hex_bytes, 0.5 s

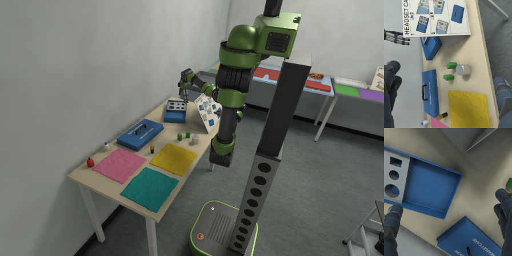R -33 780 1606, 0 100 0, 40 0 -92, 126, tips 0 -75 146, 12 74 147, -12 74 147. L 234 748 1192, -38 56 73, 42 81 -41, 126, tips 0 75 145, 12 -74 147, -12 -74 147. Base. Camera 1014, 3 56 83, 100 -6 0

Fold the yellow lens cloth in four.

7C28407FE7FD8017D125580089E8018007618028007618027A876A87282E82D85324680075F8028008A28038008A2803800800800
